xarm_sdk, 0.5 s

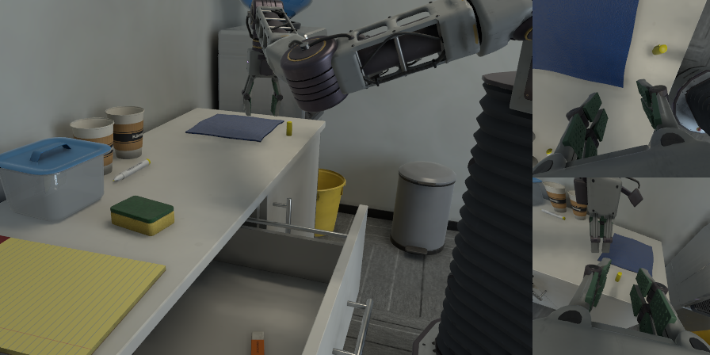R 583 266 881, 55 66 -51, 77 -64 0, 44. L 626 442 826, 3 3 -100, -28 -96 -4, 60. Camera -485 978 1122, 83 -41 -37, -44 -90 2
right.set_servo_cartesian([583.3, 266.5, 881.5, -179.5, -59.6, 49.8])
right.set_gripper_position(335)
left.set_servo_cartesian([625.8, 442.1, 825.7, -177.7, -1.3, -16.4])
left.set_gripper_position(457)

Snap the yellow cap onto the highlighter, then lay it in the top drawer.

right.set_servo_cartesian([607.0, 289.7, 862.6, -179.4, -59.7, 49.6])
left.set_servo_cartesian([587.9, 564.9, 825.4, -174.0, -1.6, -27.1])
